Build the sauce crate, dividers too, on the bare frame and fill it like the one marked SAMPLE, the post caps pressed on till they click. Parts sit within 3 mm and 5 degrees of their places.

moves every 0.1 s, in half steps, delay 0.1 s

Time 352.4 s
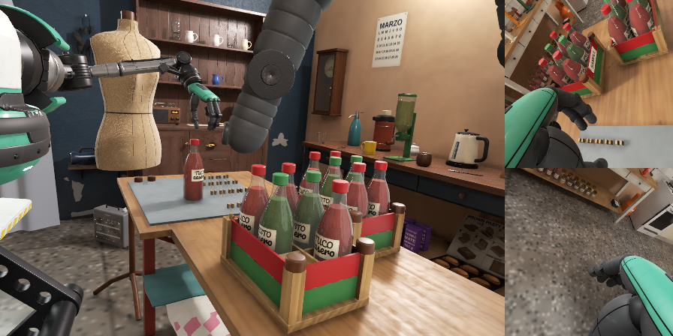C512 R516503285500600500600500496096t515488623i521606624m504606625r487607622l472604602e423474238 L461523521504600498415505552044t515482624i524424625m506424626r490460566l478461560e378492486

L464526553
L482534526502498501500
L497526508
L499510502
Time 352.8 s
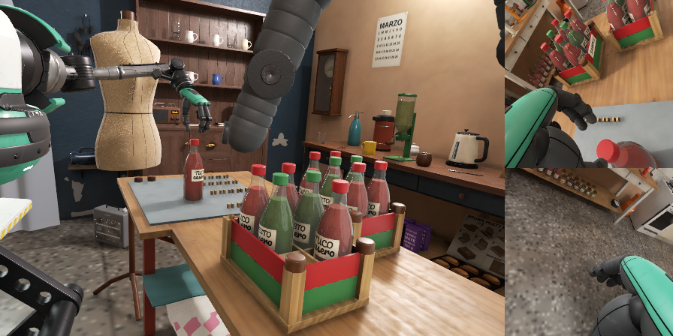C512 R516503285500600500600500496096t515488623i521606624m504606625r487607622l472604602e423474238 L454529531504600498414505551044t515483624i524424625m506424626r490460566l478461560e379492487

hold
hold
L499514502
L499528502
L499534502
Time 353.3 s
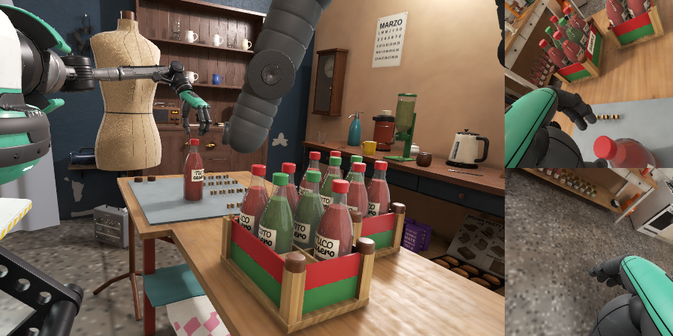C512 R516503285500600500600500496096t515488623i521606624m504606625r487607622l472604602e423474238 L454531531504600498414504551044t515482624i524424625m506424626r490460566l478461560e379493487

L499532502
L499530502
L500528500
L500524500
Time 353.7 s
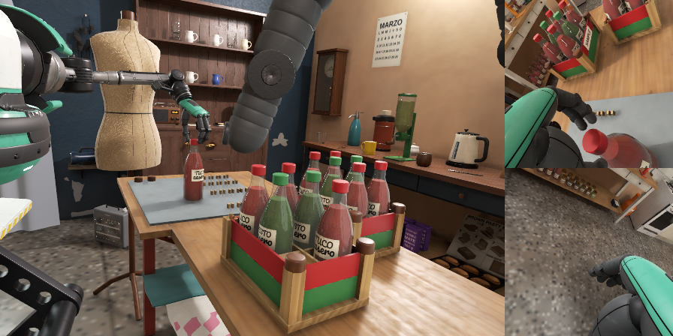C512 R516503285500600500600500496096t515488623i521606624m504606625r487607622l472604602e423474238 L454538532504600498414504551044t515482624i524424625m506424626r490460566l478461560e379493487

L500520500
L500512500
hold
hold
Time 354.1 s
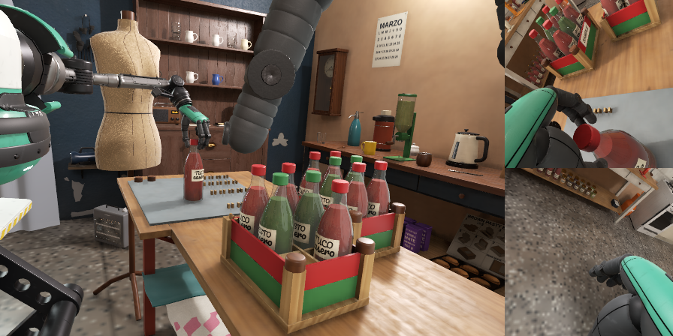C512 R516503285500600500600500496096t515488623i521606624m504606625r487607622l472604602e423474238 L454541532504600498414504551044t515482624i524424625m506424626r490460566l478461560e379494487

Lt500497500i500503500m500503500
Lt500492500i500508500m500509500
Lt500488500i500512500m500512500
Lt500489500i500512500m500512500
Lt500492500i499505500m500506499
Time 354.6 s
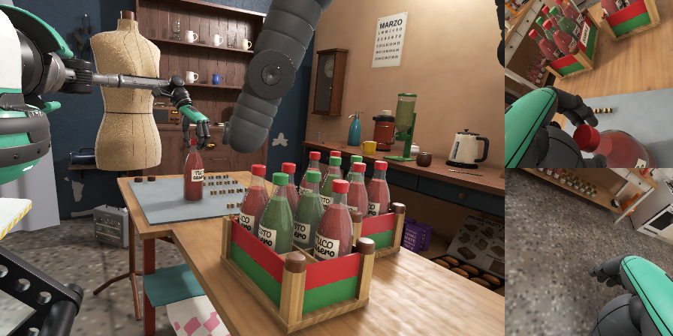C512 R516503285500600500600500496096t515488623i521606624m504606625r487607622l472604602e423474238 L454541532504600498414504551025t515474624i524433625m506433626r490460566l478461560e379494487

Lt501496499i499503499
Lt502480493i498509497m500510495r500499498l500500498
Lt504467486i498517494m499517492r500500497l501500497
Lt505463483i497519493m499519491
Lt505463482i497520492m499521490r500500497l501499497
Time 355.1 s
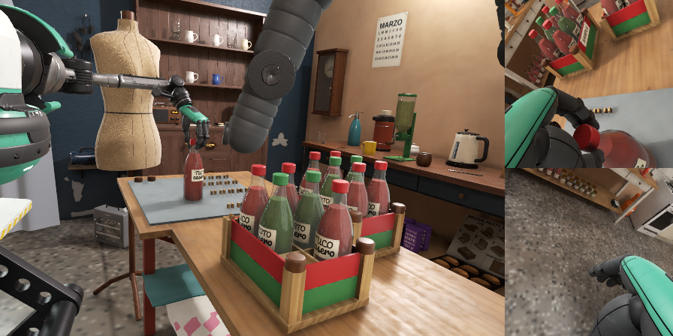C512 R516503285500600500600500496096t515488623i521606624m504606625r487607622l472604602e423474238 L454541532504600498414504551020t515471624i524436625m506436625r490460564l479461557e379494487

Lt505463483r500500497
Lt505464483l500500498
Lt504465484i496519493m500520491r500500497l500500498
Lt504468486i496517494m500518492l500500498
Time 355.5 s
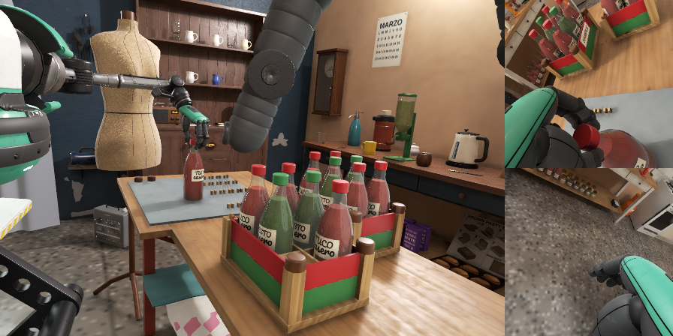C512 R516503285500600500600500496096t515488623i521606624m504606625r487607622l472604602e423474238 L454541532504600498414504551019t515470624i525436625m506436625r491460561l479460555e379494487

L500490497t504469487m499517492r500499497l500499498
L500480497t503471488i497516495m498517493l500499498
L503464492t503472489i497515495m499516493
L507448485501496498500t502473489r499499499l500499499
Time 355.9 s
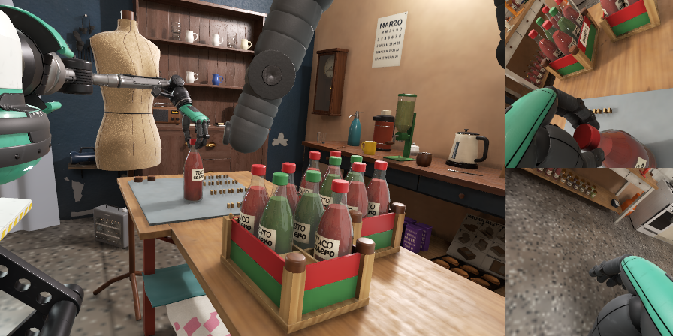C512 R516503285500600500600500496096t515488623i521606624m504606625r487607622l472604602e423474238 L455539531504600498414504551020t515471624i524436625m505436626r491459557l479459552e378493486

L512430471500494500500t502474490m500515493r499499499l500499499
L519422459500492500500t502475491i498514496m500514494
L528420445500488500500t502476491r500499499
L533422435500484500500
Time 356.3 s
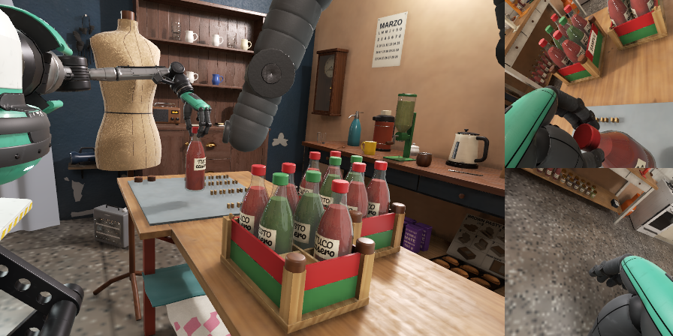C512 R516503285500600500600500496096t515488623i521606624m504606625r487607622l472604602e423474238 L457527525504600499412504547020t515471624i524436626m506436626r490458556l478458551e375491486

L538422423500482500500t502476492i497512496r500499499
L541424415498480499500t501477492m499513494
L542424414498480499500
L542426414500480500500
